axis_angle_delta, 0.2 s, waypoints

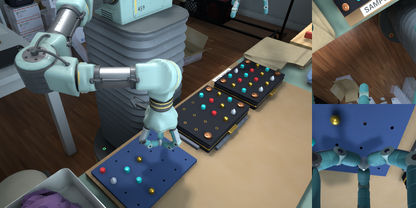R 465 -316 95, 0 0 -100, 35 94 0, 13, tips 0 -14 132, 12 7 132, -13 7 132. L 343 295 305, 0 0 -100, 0 -100 0, 142, tips 0 82 147, 71 -41 147, -71 -41 147. Base. Camera 796 -679 661, -53 55 -64, 72 70 1

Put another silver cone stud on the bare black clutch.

right position: -3.4 12.1 0.0; rotation: 0.00 0.01 1.00 4.5; gripper: 0.0; thumb: 0.0 0.2 -0.1; index: -0.2 -0.1 -0.1; middle: 0.2 -0.1 -0.1
left position: 0.0 0.0 0.0; rotation: -0.35 -0.93 0.12 0.1
base: 0.0 0.0 0.1
